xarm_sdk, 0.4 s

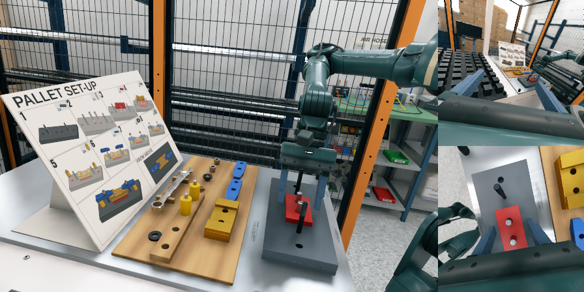R 332 -288 60, 22 25 -94, 76 -65 0, 66. L 439 278 287, 31 -95 -7, -95 -31 3, 110. Base. Camera 751 78 376, -46 -81 -37, -88 46 8
right.set_servo_cartesian([332.4, -287.9, 59.5, 179.8, -19.3, 49.2])
right.set_gripper_position(507)
left.set_servo_cartesian([438.5, 278.1, 286.7, 158.7, -85.7, -50.4])
left.set_gripper_position(850)
base.move(0.0, 0.0, 0.0)

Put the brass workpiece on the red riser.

right.set_servo_cartesian([403.3, -311.7, 92.3, 179.8, -18.9, 49.2])
left.set_servo_cartesian([438.6, 278.1, 286.7, 158.7, -85.7, -50.4])
